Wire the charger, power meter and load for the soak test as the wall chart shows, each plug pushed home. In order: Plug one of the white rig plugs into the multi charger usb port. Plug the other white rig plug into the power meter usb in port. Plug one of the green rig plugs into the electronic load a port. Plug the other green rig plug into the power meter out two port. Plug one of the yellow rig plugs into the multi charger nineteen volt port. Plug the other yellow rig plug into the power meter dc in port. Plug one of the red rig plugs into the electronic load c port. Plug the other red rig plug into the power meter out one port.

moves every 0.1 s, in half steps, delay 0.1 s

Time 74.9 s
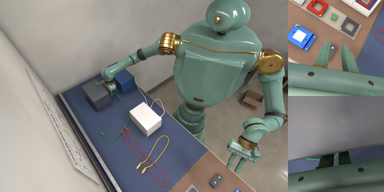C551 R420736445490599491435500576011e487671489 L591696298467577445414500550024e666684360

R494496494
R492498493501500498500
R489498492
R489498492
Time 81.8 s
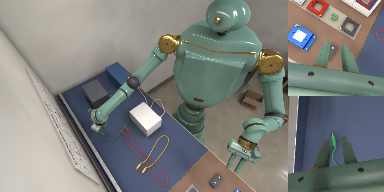C551 R415732368474596514545499589024e473675418 L591696298467577445414500550024e666684360

R499510497499500502500
hold
hold
R501520498
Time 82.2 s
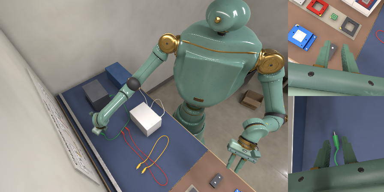C551 R415736366473595515547500588024e474674416 L591696298467577445414500550024e666684360

R502538496
R502544496
R501536498
R500520500499500502500
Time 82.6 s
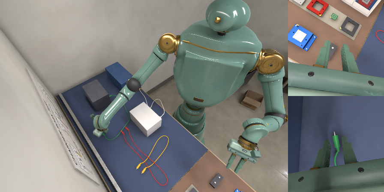C551 R416741366473595515547500588024e474674413 L591696298467577445414500550024e666684360

hold
hold
hold
R500500500500502500476
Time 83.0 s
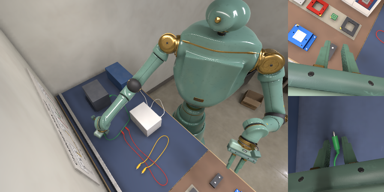C551 R416745366473595514547500588024e475674412 L591696298467577445414500550024e666684360

hold
R502498501500500500500
hold
hold
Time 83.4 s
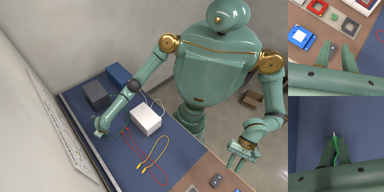C551 R416745365473595515547500588010e475673412 L591696298467577445414500550024e666684360

hold
R500474500
R501448507500498500500
R503434540500492500500
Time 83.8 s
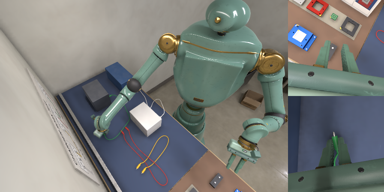C551 R416741365472595514547500588010e475674413 L591696298467577445414500550024e666684360

R507432575501486498500e492530603
R507432600501482498500e490524622
R509436609501480498500e494512624
R511440613503480499500
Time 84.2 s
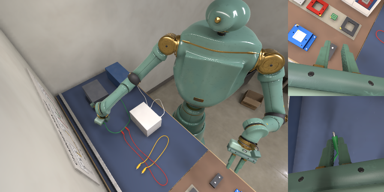C551 R417728382471595510537501593010e473680433 L591696298467577445414499551024e666685360

R510440612503480499500
R510440612503480499500
R510440612501478498500
R510440612501478498500
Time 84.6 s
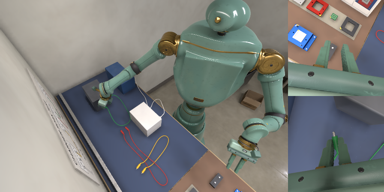C551 R419715405469595506523501597010e474679459 L591696298467577445414499551024e666684360

R509442614503480499500e531482590
R505448617503480499500e542488578
R497458619503478499500e548492567
R486468622503478499500e547496555
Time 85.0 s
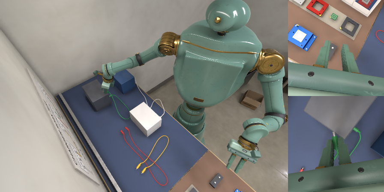C551 R421703429469595501507501600010e481675478 L591696298467577445414499551024e666684360

R480478624503480499500e545500543
R473488624503480499500e540502531
R469494624502480501500
R466496625500480500500
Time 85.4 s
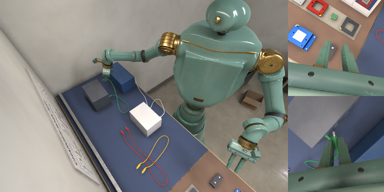C551 R416700455469595497491500600010e491675488 L591696298467577445414499551024e666684360

R468496626500478500500
R479498627502478501500e508492514
R490500627502478501500e510492515
R514502626502478501500e521492520
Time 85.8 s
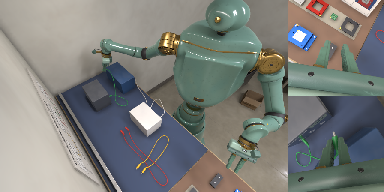C551 R411699481470595491475501597010e494673492 L591696298467577445414499551024e666684361

R536504622502478501500e534494525
R560512615502478501500e549500527
R579520609502478501500e562504525
R598536608502478501500e573512517
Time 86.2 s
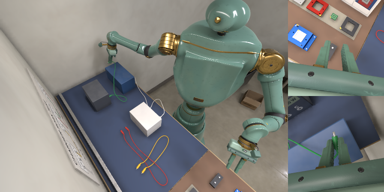C551 R419701505472595487459500591010e500672497 L591696298467577445414500551024e666685360

R611554606500478500500e575516509
R613574593501478498500e567520498
R602588576501480498500e554522488
R553598533501482498500e518528476
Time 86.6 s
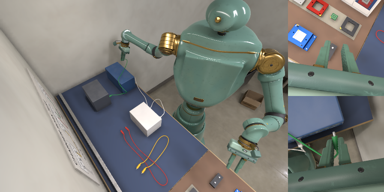C551 R442714526474595482445500583010e515675499 L591696298467577445414499551024e666684361

R500600491503484499500
R474588472503490499500
R473568474
R483536486
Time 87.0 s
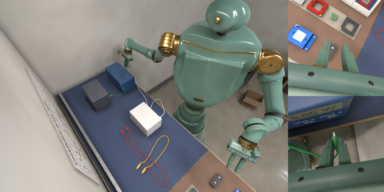C551 R443733525476595480437501578010e515680493 L591696298467577445414500550024e666685360

R492512493
hold
hold
hold
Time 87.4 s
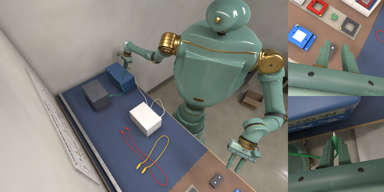C551 R442736524476595481437500578010e513681492 L591696298467577445414500550024e666685360

hold
R489502494
R481504489500502500500
R479504489
R485502490499502502500
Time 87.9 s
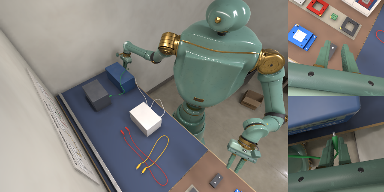C551 R440737523476595481437500578010e511681491 L591696298467577445414500550024e666685360

R489500492
R490500493
R490500493
R488498493
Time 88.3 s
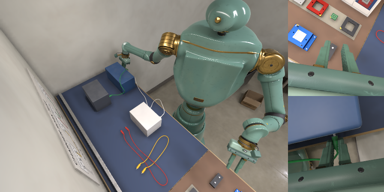C551 R437737521475595480438500578010e510682491 L591696298467577445414499550024e666685360

R486498492
R484500491
R486500492
R488500493
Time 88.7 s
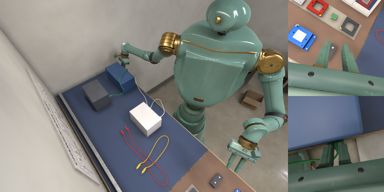C551 R437737520476595481438500578010e509681490 L591696298467577445414499551024e666685360

hold
hold
R491500495
hold
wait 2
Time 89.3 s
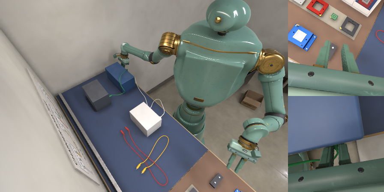C551 R436737520476595481438500578010e509682490 L591696298467577445414499551024e666685360

R496500500
R501498503
R503498504
hold
hold
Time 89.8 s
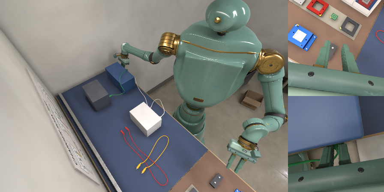C551 R436737520475595480438500578010e509682490 L591696298467577445414500550024e666685360

hold
hold
R501498503500500500514
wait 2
R502500501
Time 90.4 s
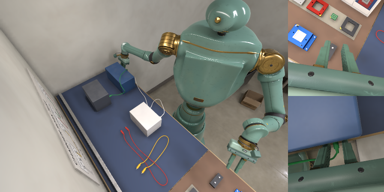C551 R436737520475595480438500578024e509681490 L591696298467577445414500551024e666685360

hold
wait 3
Re511488517
Re520476534
Re520468538
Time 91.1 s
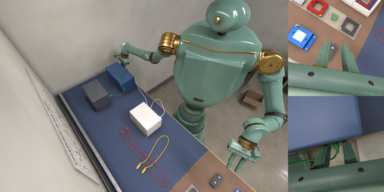C551 R436737520475595480438500579024e510681492 L591696298467577445414500550024e666685360

R500498500500500500500e514476528
Re506488515
hold
hold
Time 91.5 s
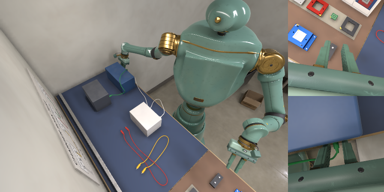C551 R436737520475595481438500579024e513676497 L591696298467577445414500550024e666685360

R502500501
hold
hold
hold
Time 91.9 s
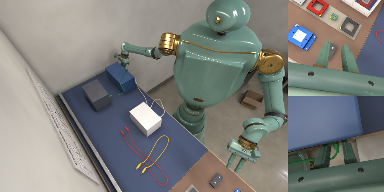C551 R436737520475595481438500578024e513676498 L591696298467577445414500550024e666685360

R502482501
R505456503
R515428490
R529408468
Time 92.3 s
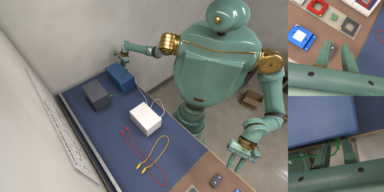C551 R436733520475595481438500578024e515675499 L591696298467577445414500550024e666685360

R535406435500498500500
R535416405498494499500e556484514
R529434384e539488508
R519452374496496498500e522492505
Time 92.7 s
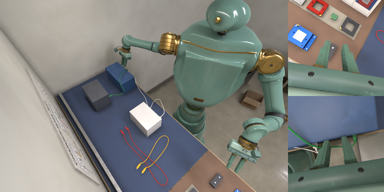C551 R443714508475595481437499578024e527671503 L591696298467577445414500550024e666685360

R515468367498494499500e507496504
R515478363498494499500e494502499
R519486365498494499500e485506494
R520494367e477510492
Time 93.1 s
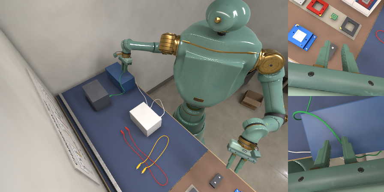C551 R447706478476595481435499576024e530670504 L591696298467577445414500550024e666685360

R523502367496496498500e468516487
R523508369496494498500e460522481
R524508367498494499500e450526475
R524504367498496499500e438524471
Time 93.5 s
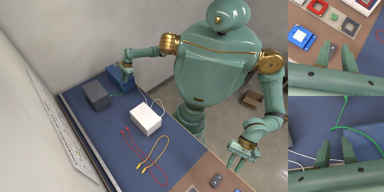C551 R451706454477595480432500574024e524673501 L591696298467577445414500550024e666684360

R524502367500496500500e425522466
R526500368500494500500e415520456
R526500368498494499500e405520444
R525500370e403518431
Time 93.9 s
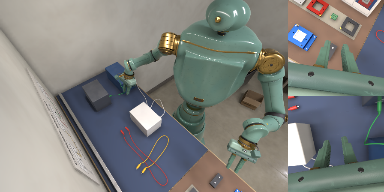C551 R457707422478595479430499571024e508678494 L591696298467577445414500550024e666684361

R524500372498496499500e404514418
R524498372498494499500e410510401
R523498369e422512389
R523500369498496499500e442514380
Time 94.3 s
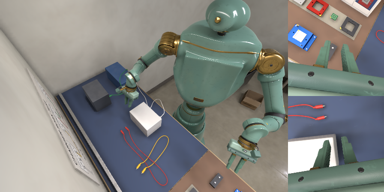C551 R462707395478595478428499569024e488681477 L591696298467577445414500550024e666685360

R525504370498496499500e467518373
R525508370498494499500e491522370
R524518372498494499500e511524376
R524530372e526518382
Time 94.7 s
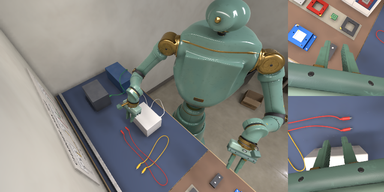C551 R467708371479595478426499568024e480685450 L591696298467577445414500550024e666684360

R525540375498496499500e531512394
R526546377498494499500
R525550379497494501500
R524550381497494501500
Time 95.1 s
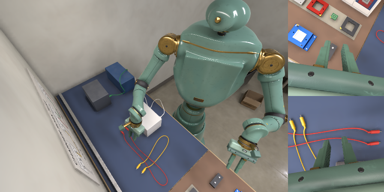C551 R472718342480596478424499565024e485687426 L591696298467577445414500550024e666685360

R524552385
R523554387496496500500
R518556412496496500500
R512556449
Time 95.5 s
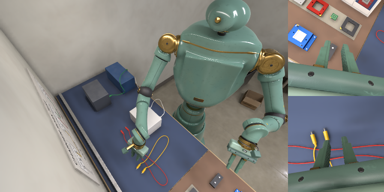C551 R477729318481595477422499563024e491682405 L591696298467577445414500550024e666685360

R504542480
hold
hold
R502500501500498500500
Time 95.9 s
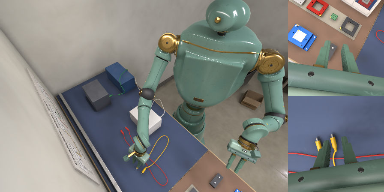C551 R478736313481595476422500563024e494680399 L591696298467577445414500550024e666684360

hold
hold
R506512501
R516528500500498500500
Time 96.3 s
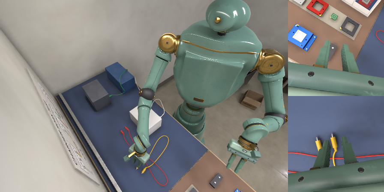C551 R478736313481595476421500562024e494680399 L591696298467577445414500550024e666684360

R517538498
R510538499
R504528502
hold
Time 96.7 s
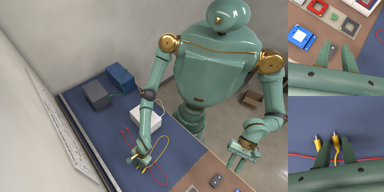C551 R480744313481595476421500561024e497680398 L591696298467577445414500550024e666684360

hold
R500498500500500500476
hold
hold
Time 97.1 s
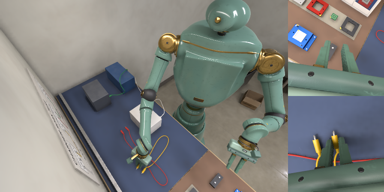C551 R481745313481595476421500561010e497680398 L591696298467577445414500550024e666684360

hold
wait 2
R500476500
R500450500497500501500
R498424504489500508500
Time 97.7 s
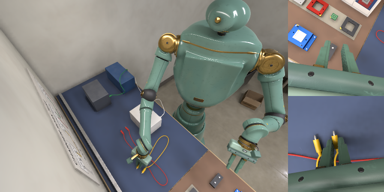C551 R481743313481595476421500561010e497680398 L591696298467577445414500550024e666685360

R499406506483500514500e478516540
R500394509476500519500e478516545
R503392511472500521500e482516545
R507396517472500521500
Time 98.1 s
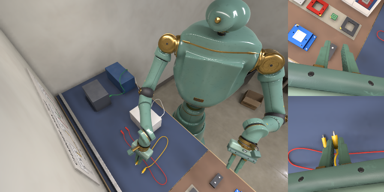C551 R480727314475591467421500561010e493684406 L591696298467577445414499551024e666685360

R510396524475500521500
R515396531479500518500
R519398536481500515500
R523402537482500516500e508510515
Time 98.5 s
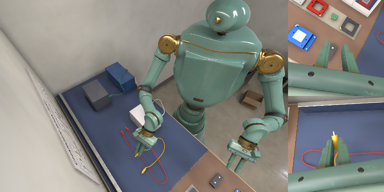C551 R483702319461577449421500561010e491687414 L591696298467577445414499551024e666685360

R525402541483502514500e511508508
R524404540483502514500e518510501
R523408537484500512500e525510496
R520422531487500511500e524508490
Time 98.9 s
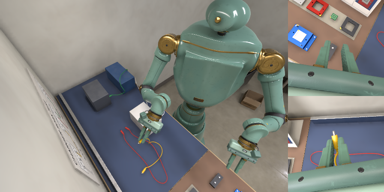C551 R487684327455567441421501561010e494689416 L591696298467577445414500550024e666684360

R516438525491502509500e520504488
R508466514494502506500e514502492
hold
hold
